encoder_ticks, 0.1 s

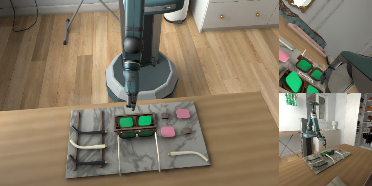R joints 13 40 111 -33 0, 689 -129 94, 41 -10 -91, 88 -20 42, 0, tips 22 44 81, 17 48 125, 6 43 75. Torso joints 534. Base. Camera 1157 -162 846, -58 7 -81, 13 99 0
2195,2499,3311,1676,2047,0,22,44,81,17,48,125,6,43,75,534,0,0,2048

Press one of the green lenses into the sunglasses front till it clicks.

2168,2543,3285,1657,2046,0,21,44,80,17,48,125,6,43,75,534,0,0,2048
